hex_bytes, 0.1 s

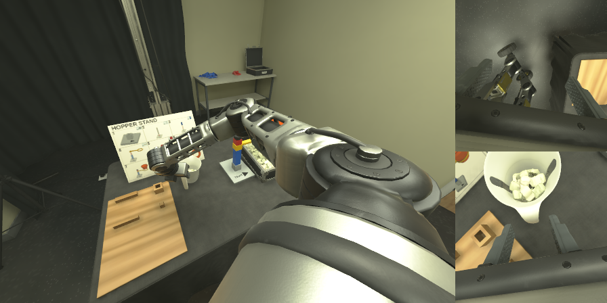R -203 486 460, 4 87 50, 100 0 -7, 53. L -376 312 -145, 0 100 0, -20 0 98, 110. Base. Camera 618, 0 61 79, 100 0 0

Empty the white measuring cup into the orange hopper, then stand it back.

7D78048A680080080085C800800800800800800000800800800
